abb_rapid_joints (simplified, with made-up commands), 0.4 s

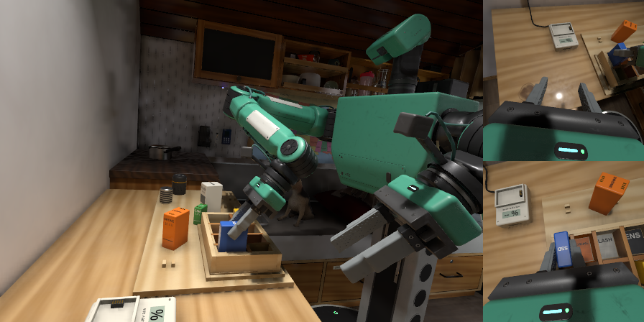R joints 97 4 -109 98 -122 83 112, 607 62 867, 60 -13 -79, -21 -98 1, 25. L joints 24 27 11 121 55 -104 166, 573 327 948, 57 -41 -71, -58 -82 1, 60. Torso joints 554. Camera 833 534 1096, -43 -89 -15, -90 42 10
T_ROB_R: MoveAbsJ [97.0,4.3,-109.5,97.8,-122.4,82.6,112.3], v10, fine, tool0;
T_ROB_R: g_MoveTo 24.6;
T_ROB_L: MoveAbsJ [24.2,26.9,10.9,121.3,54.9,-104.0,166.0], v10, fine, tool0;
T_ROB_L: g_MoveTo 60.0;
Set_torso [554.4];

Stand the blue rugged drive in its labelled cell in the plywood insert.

T_ROB_R: MoveAbsJ [96.9,4.5,-109.5,97.8,-122.5,82.5,112.3], v10, fine, tool0;
T_ROB_R: g_MoveTo 39.6;
T_ROB_L: MoveAbsJ [24.2,26.9,10.9,121.2,54.9,-104.0,166.0], v10, fine, tool0;
